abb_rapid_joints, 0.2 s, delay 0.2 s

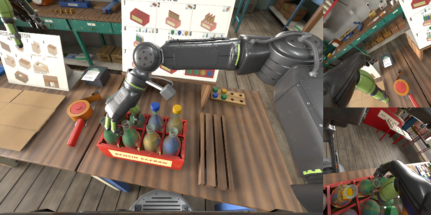R joints 98 11 -95 97 126 -58 -51, 323 110 221, -1 1 -100, -60 80 2, 38, tips 15 20 124, 24 74 125, 6 74 125, -10 41 65, -22 39 59. L joints 106 63 -70 87 80 -91 23, 522 388 416, 0 0 -100, -100 -1 0, 96, tips 15 12 123, 21 -106 124, 4 -106 125, -13 -107 122, -28 -104 102. Torso joints 458. Base. Head 0 52. Camera 99 3 600, 62 0 -79, 0 -100 0
T_ROB_R: MoveAbsJ [97.8,10.7,-95.2,96.7,125.6,-58.4,-51.2], vmax, fine, tool0;
T_ROB_R: g_MoveTo 38.3;
T_ROB_R: Set_thumb [15.2,20.4,124.3];
T_ROB_R: Set_index [23.9,73.7,125.5];
T_ROB_R: Set_middle [6.3,73.7,125.2];
T_ROB_R: Set_ring [-9.8,40.7,65.5];
T_ROB_R: Set_little [-21.6,39.4,59.3];
T_ROB_L: MoveAbsJ [105.7,63.2,-69.7,87.2,80.5,-90.8,22.7], vmax, fine, tool0;
T_ROB_L: g_MoveTo 96.0;
T_ROB_L: Set_thumb [15.1,12.0,123.1];
T_ROB_L: Set_index [21.1,-105.6,124.2];
T_ROB_L: Set_middle [4.0,-106.2,125.3];
T_ROB_L: Set_ring [-12.5,-106.9,121.5];
T_ROB_L: Set_little [-28.1,-104.4,102.2];
Set_torso [457.7];
Set_base [0.0,0.0,0.0];
Set_head [0.1,51.6];

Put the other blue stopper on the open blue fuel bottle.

T_ROB_R: MoveAbsJ [100.5,10.9,-91.6,95.9,127.8,-62.1,-49.5], vmax, fine, tool0;
T_ROB_R: g_MoveTo 38.2;
T_ROB_R: Set_thumb [15.1,20.6,124.3];
T_ROB_R: Set_index [23.9,73.8,125.5];
T_ROB_R: Set_middle [6.3,72.9,125.2];
T_ROB_R: Set_ring [-9.9,40.2,65.8];
T_ROB_R: Set_little [-20.7,39.5,58.9];
Set_head [0.0,51.5];
